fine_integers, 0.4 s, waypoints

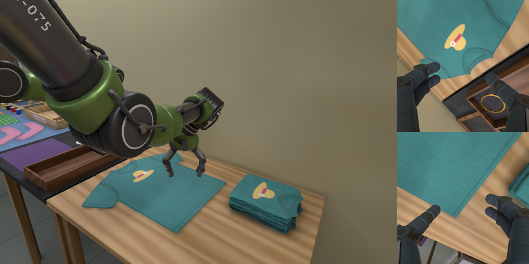R 637 -144 150, 7 -1 -100, 61 -79 5, 72, tips 0 -45 146, 12 44 147, -12 44 147. L 685 214 178, 19 -26 -95, -57 76 -32, 72, tips 0 45 145, 12 -44 147, -12 -44 147. Base. Camera 90 -502 557, 80 46 -38, 51 -86 3
63734,-14407,14955,29397,10120,995,7211,0,-4533,14573,1152,4389,14683,-1151,4389,14683,68501,21414,17814,-9494,28461,-4714,7228,0,4529,14540,1151,-4409,14688,-1152,-4408,14688,0,0,0

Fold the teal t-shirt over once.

62661,-14909,13631,31213,2991,936,7303,0,-4564,14573,1152,4401,14684,-1152,4401,14684,66742,21295,16261,-2490,30881,-3820,7253,0,4559,14540,1151,-4448,14689,-1152,-4448,14689,9,17,1
